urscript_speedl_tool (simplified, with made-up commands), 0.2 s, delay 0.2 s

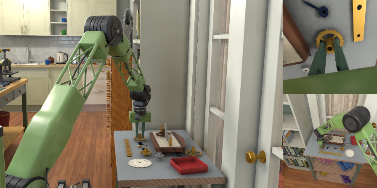R -1 509 1652, 0 100 0, -99 0 -11, 20. Base. Camera 526, 0 16 99, 100 -1 0

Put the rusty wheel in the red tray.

speedl(in_tool([0.000, 0.000, -0.039, 0.00, 0.00, -0.01]), a=5)
rq_move(179)
set_base([0.000, 0.000, 0.00])
